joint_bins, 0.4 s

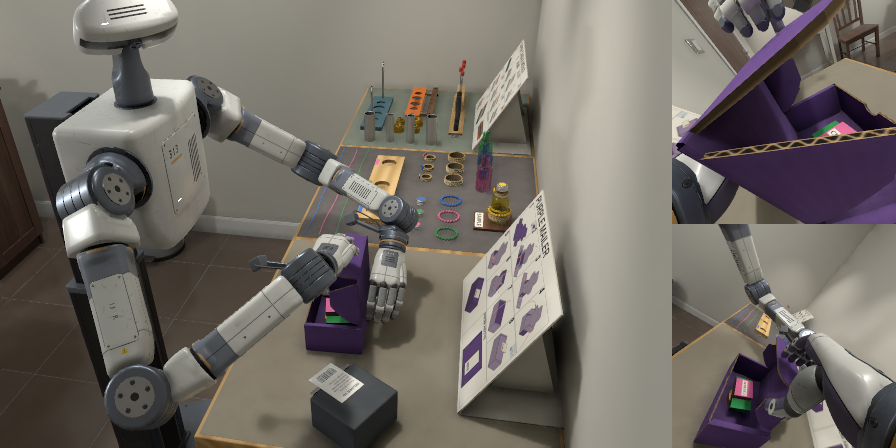R joints 30 41 -32 116 97 -63 -41, 435 -61 1015, 1 46 -89, 8 88 46, 70, tips 15 4 124, 21 89 126, 4 89 125, -13 90 121, -27 91 109. L joints 47 27 -59 82 97 -60 -51, 509 1 872, -15 -28 -95, -9 96 -26, 40, tips 15 -19 124, 21 -74 125, 4 -74 125, -12 -75 122, -27 -77 110. Torso joints 741. Base. Camera 674 -1061 1765, -19 83 -53, 98 20 -3

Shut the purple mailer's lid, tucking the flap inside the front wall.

159 127 107 151 61 114 222 186 128 128 128 128 128 128 128 128 128 128 128 128 128 128 128 128 128 128 128 128 128 128 107 128 128 128 128 128 128 128 128 128 128 128 128 128 128 128 128 128 128 128
